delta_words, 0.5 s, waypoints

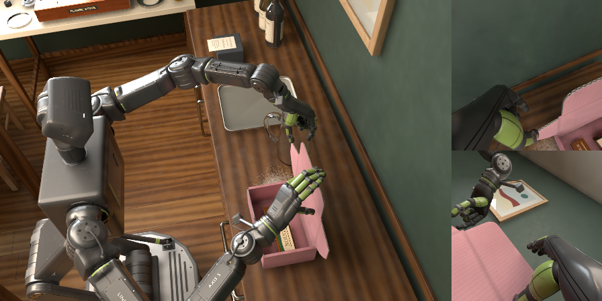R 168 948 578, 88 29 38, 7 -87 49, 96, tips 15 -12 123, 21 106 124, 4 106 125, -13 107 122, -28 104 102. L 164 1007 802, 0 94 -35, -98 -6 -16, 21, tips 15 -22 125, 15 -73 126, 7 -43 75, -10 -40 66, -21 -39 59. Base. Camera 1243, -5 80 60, 100 6 0

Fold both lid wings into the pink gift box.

R left 1 down 8 away 40 tipaway 12 cw 12 tipleft 6t500500500 L right 0 open 1t500500500i500500500m500500500r499500500l500500500 B500500500
